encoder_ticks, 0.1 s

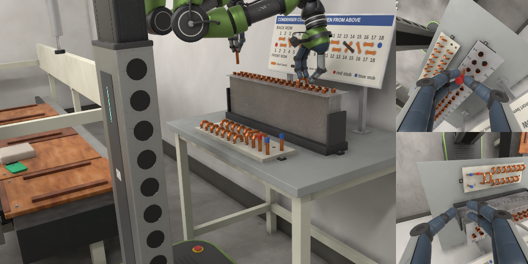R joints 22 -15 121 -21 -96 -116, 340 -323 286, 1 31 -95, 0 95 31, 17, tips 0 -18 145, 12 17 147, -12 17 147. L joints 1 -3 114 -13 -85 -153, 459 242 318, -16 -9 -98, 85 49 -19, 3, tips 0 10 145, 12 -11 146, -12 -10 146. Torso joints 834. Base. Camera -520 -1291 522, 43 86 -29, 88 -46 -7
2297,1874,3424,1815,951,733,17,0,-18,145,12,17,147,-12,17,147,2063,2019,3347,1895,1076,302,3,0,10,145,12,-11,146,-12,-10,146,834,0,0,2048

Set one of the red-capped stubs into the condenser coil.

2297,1874,3425,1815,951,733,18,0,-18,145,12,17,147,-12,17,147,2145,2039,3282,1927,1139,233,0,0,2,141,12,-3,143,-12,-3,143,834,0,0,2048
